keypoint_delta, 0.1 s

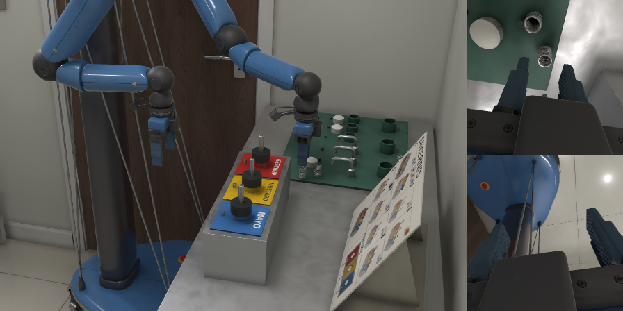R -193 833 1579, 0 100 0, -25 0 -97, 94. L 207 851 1592, 0 100 0, -25 1 -97, 38. Base. Camera 925, 0 47 88, 100 -1 0

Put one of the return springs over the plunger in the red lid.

R500500500 L501527502500500497499501497 B500500500
